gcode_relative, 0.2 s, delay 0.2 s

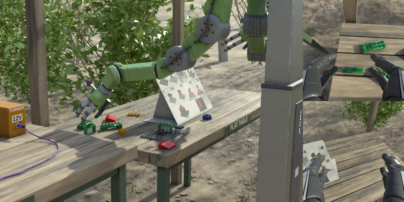R 354 -618 339, 77 -26 -58, -31 -95 1, 126, tips 18 -74 147, 18 74 147, -18 74 147, -18 -74 147. L 684 216 85, 63 1 -78, 2 -100 0, 77, tips 18 47 147, 18 -46 146, -18 -47 147, -18 46 147. Base. Camera -629 1782 585, 52 -83 -21, -85 -53 0

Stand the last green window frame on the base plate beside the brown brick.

T2 G91 G1 X0.0 Y-0.1 Z-13.6 A0.3 B-0.3 C0.0 S64.2
T2 M100 (thumb) 0.0 -8.2 0.0
T2 M100 (index) 0.0 3.8 0.0
T2 M100 (middle) 0.0 8.2 0.0
T2 M100 (ring) 0.0 -3.8 0.0
